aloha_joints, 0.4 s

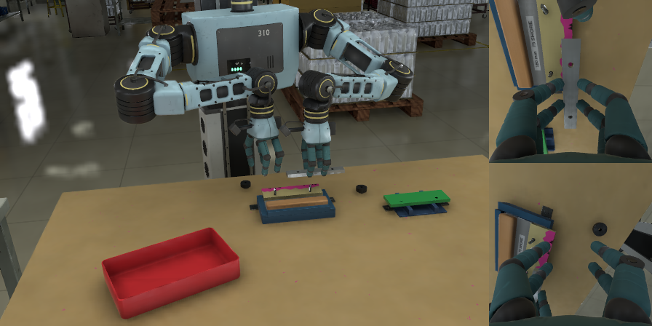R joints 75 31 -89 126 72 -93 -94, 330 -52 866, 5 -1 -100, -99 -14 -5, 57, tips 18 -36 131, 19 37 131, -19 36 131, -19 -36 131. L joints 60 30 -71 112 66 -101 62, 398 65 860, 0 -1 -100, -98 22 0, 17, tips 19 17 130, 19 -16 131, -19 -16 131, -19 17 131. Torso joints 662. Base. Camera 1438 -458 1412, -87 28 -42, 32 94 -5
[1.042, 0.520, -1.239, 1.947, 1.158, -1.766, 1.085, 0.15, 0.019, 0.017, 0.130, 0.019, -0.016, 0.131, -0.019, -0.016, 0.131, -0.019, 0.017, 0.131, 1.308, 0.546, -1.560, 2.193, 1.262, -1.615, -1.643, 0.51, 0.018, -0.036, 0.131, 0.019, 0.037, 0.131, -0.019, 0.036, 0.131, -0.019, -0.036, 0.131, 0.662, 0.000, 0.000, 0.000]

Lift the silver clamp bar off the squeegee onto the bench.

[0.974, 0.923, -1.182, 2.205, 1.229, -1.692, 0.970, 0.02, 0.019, 0.003, 0.125, 0.019, 0.006, 0.121, -0.019, 0.006, 0.120, -0.019, -0.005, 0.120, 1.301, 0.365, -1.536, 1.887, 1.216, -1.607, -1.457, 0.51, 0.018, -0.037, 0.131, 0.019, 0.037, 0.132, -0.019, 0.037, 0.131, -0.019, -0.036, 0.131, 0.661, 0.000, 0.000, 0.000]
